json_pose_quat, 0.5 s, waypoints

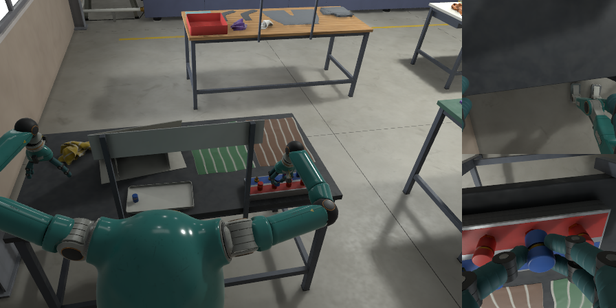R 509 -434 124, 27 15 -95, -17 98 11, 15, tips 0 -17 144, 12 13 146, -12 16 147. L 373 485 266, 13 0 -99, 0 -100 0, 126, tips 0 75 145, 12 -74 147, -12 -74 147. Base. Camera -686 -185 1214, 78 -2 -62, -1 -100 3
{"right": {"position": [0.509, -0.434, 0.124], "rotation": [0.143, -0.077, 0.985, 0.066], "gripper": 0.015, "thumb": [0.000, -0.017, 0.144], "index": [0.012, 0.013, 0.146], "middle": [-0.012, 0.016, 0.147]}, "left": {"position": [0.373, 0.485, 0.266], "rotation": [0.000, 0.998, 0.003, 0.063], "gripper": 0.126, "thumb": [0.000, 0.075, 0.145], "index": [0.012, -0.074, 0.147], "middle": [-0.012, -0.074, 0.147]}, "base": [0.000, 0.000, 0.000]}

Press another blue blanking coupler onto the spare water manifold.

{"right": {"position": [0.596, -0.420, 0.119], "rotation": [0.143, -0.076, 0.985, 0.068], "gripper": 0.000, "thumb": [0.000, 0.008, 0.132], "index": [0.012, -0.004, 0.138], "middle": [-0.012, -0.008, 0.135]}, "left": {"rotation": [0.001, 0.998, 0.002, 0.063]}}
